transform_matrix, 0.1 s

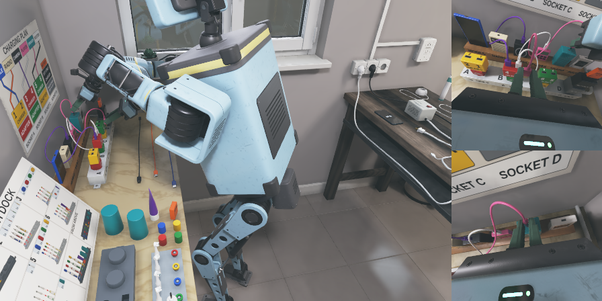R 737 2 957, 58 40 -71, 57 -82 -1, 10. L 525 38 966, 71 49 -51, 57 -82 -1, 15. Base. Camera -304 855 1580, 30 -76 -58, -93 -38 2
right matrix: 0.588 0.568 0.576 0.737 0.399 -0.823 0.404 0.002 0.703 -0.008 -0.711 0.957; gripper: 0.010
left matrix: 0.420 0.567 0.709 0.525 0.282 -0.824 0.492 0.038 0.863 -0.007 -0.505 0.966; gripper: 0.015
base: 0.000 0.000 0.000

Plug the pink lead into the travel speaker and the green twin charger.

right matrix: 0.589 0.568 0.575 0.736 0.399 -0.823 0.404 0.001 0.703 -0.008 -0.711 0.951; gripper: 0.000
left matrix: 0.420 0.567 0.709 0.525 0.282 -0.824 0.492 0.038 0.863 -0.007 -0.506 0.966; gripper: 0.000
